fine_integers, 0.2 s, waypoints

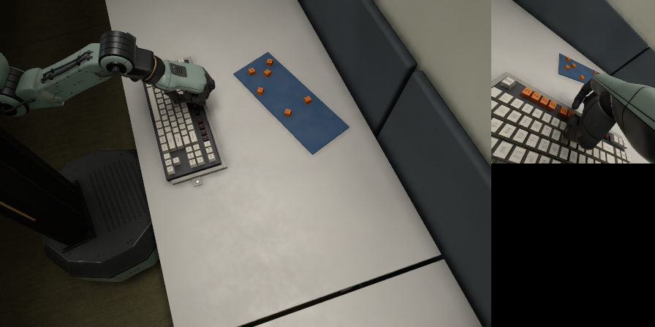R 475 -164 835, 0 0 -100, 96 -27 0, 8, tips 22 37 128, 25 74 131, 8 54 78, -13 50 69. Camera 370 -762 1620, 16 41 -90, 89 -46 -5
47525,-16378,83492,24992,19034,-44,763,2238,3689,12841,2470,7357,13100,829,5368,7790,-1322,4957,6940

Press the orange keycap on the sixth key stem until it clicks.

48225,-16486,83834,24866,19205,-45,787,2241,3711,12857,2421,7411,13099,829,5268,8340,-1322,4857,7440
